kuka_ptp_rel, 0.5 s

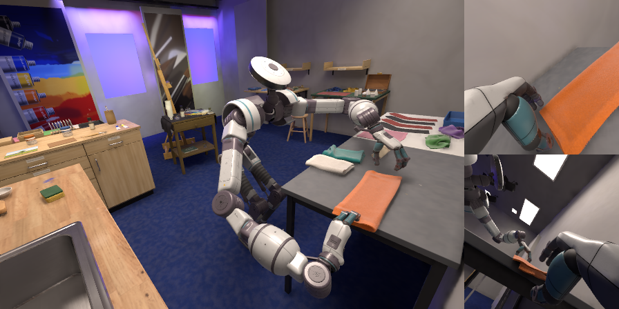R joints 73 41 -29 64 155 -88 -92, 768 -272 798, 0 94 -35, 0 35 94, 62, tips 21 17 153, 30 99 154, 5 99 154. L joints 115 61 -78 123 51 -68 58, 739 199 869, 11 -3 -99, -98 15 -11, 70, tips 21 -13 153, 30 -103 155, 5 -104 154. Torso joints 280. Base. Camera 989 -964 1407, -72 56 -41, 64 76 -8

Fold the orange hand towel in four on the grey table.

R: PTP_REL {A1 -3.11, A2 -5.55, A3 8.71, A4 3.17, A5 -8.58, A6 0.95, A7 4.75}
R: GRIP(61.6)
L: PTP_REL {A1 -0.50, A2 9.39, A3 0.96, A4 0.83, A5 7.45, A6 15.68, A7 -17.65}
SET_torso({t1 -0.9})
